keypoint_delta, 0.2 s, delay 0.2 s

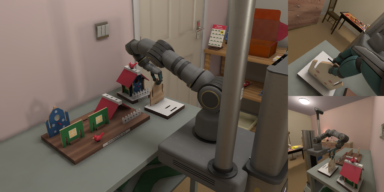R 49 545 1252, 12 98 18, 80 2 -60, 1, tips 14 33 105, 18 47 104, 4 46 103. Base. Camera 688, -1 45 90, 100 3 0

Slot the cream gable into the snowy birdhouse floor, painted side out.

R501502501503500496495499501t500516494i499492497m500494497 B500500500
